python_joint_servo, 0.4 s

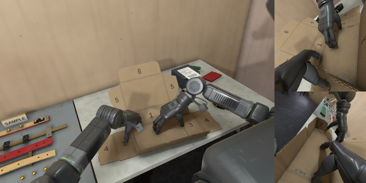R joints 38 20 -36 83 65 -75 -49, 487 -62 14, 3 5 -100, 18 98 5, 96, tips 10 -14 121, 24 105 124, 6 106 125, -10 40 66, -21 39 60. L joints 55 35 -67 90 58 -48 -3, 532 92 31, 11 0 -99, -62 78 -7, 89, tips 15 5 125, 24 -99 125, 6 -99 125, -10 -40 66, -21 -39 60. Torso joints 311. Base. Camera -41 252 658, 77 -27 -58, -40 -91 -10
right.servo_j([0.667, 0.343, -0.626, 1.445, 1.129, -1.313, -0.855])
right.gripper.move(0.096)
right.move_thumb(0.010, -0.014, 0.121)
right.move_index(0.024, 0.105, 0.124)
right.move_middle(0.006, 0.106, 0.125)
right.move_ring(-0.010, 0.040, 0.066)
right.move_little(-0.021, 0.039, 0.060)
left.servo_j([0.955, 0.615, -1.169, 1.567, 1.006, -0.843, -0.052])
left.gripper.move(0.089)
left.move_thumb(0.015, 0.005, 0.125)
left.move_index(0.024, -0.099, 0.125)
left.move_middle(0.006, -0.099, 0.125)
left.move_ring(-0.010, -0.040, 0.066)
left.move_little(-0.021, -0.039, 0.060)
torso.move(0.311)
base.move(0.000, 0.000, 0.000)

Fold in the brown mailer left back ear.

right.servo_j([0.643, 0.343, -0.618, 1.413, 1.153, -1.291, -0.901])
right.gripper.move(0.090)
right.move_thumb(0.015, -0.007, 0.123)
right.move_index(0.024, 0.106, 0.124)
right.move_middle(0.007, 0.108, 0.125)
left.servo_j([0.982, 0.684, -1.118, 1.637, 1.134, -0.912, -0.033])
left.gripper.move(0.096)
left.move_thumb(0.015, 0.008, 0.125)
left.move_index(0.024, -0.102, 0.125)
left.move_middle(0.007, -0.104, 0.125)
left.move_ring(-0.010, -0.041, 0.066)
